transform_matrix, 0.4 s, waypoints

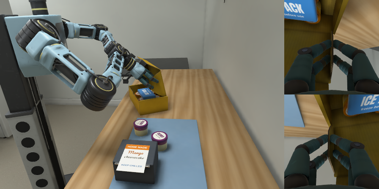R 508 -97 158, 72 -7 -69, 14 99 4, 0, tips 19 -11 131, 19 3 130, -19 8 130, -19 -6 131. L 500 115 156, 72 10 -69, -17 99 -3, 0, tips 19 8 131, 19 -6 131, -19 -8 130, -19 7 131. Base. Camera 258 -965 474, 20 90 -38, 97 -24 -6
right matrix: -0.682 0.137 0.718 0.508 0.125 0.990 -0.070 -0.097 -0.720 0.042 -0.692 0.158; gripper: 0.000; thumb: 0.019 -0.011 0.131; index: 0.019 0.003 0.130; middle: -0.019 0.008 0.130; ring: -0.019 -0.006 0.131
left matrix: -0.678 -0.166 0.716 0.500 -0.138 0.986 0.097 0.115 -0.722 -0.033 -0.691 0.156; gripper: 0.000; thumb: 0.019 0.008 0.131; index: 0.019 -0.006 0.131; middle: -0.019 -0.008 0.130; ring: -0.019 0.007 0.131
base: 0.000 0.000 0.000

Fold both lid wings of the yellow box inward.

right matrix: -0.385 0.155 0.910 0.484 0.176 0.980 -0.092 -0.095 -0.906 0.125 -0.405 0.130; thumb: 0.019 -0.001 0.126; index: 0.019 -0.011 0.123; middle: -0.019 -0.006 0.123; ring: -0.019 0.009 0.122
left matrix: -0.377 -0.198 0.905 0.477 -0.172 0.975 0.141 0.110 -0.910 -0.103 -0.402 0.129; thumb: 0.019 -0.004 0.126; index: 0.019 0.011 0.122; middle: -0.019 0.007 0.123; ring: -0.019 -0.006 0.124
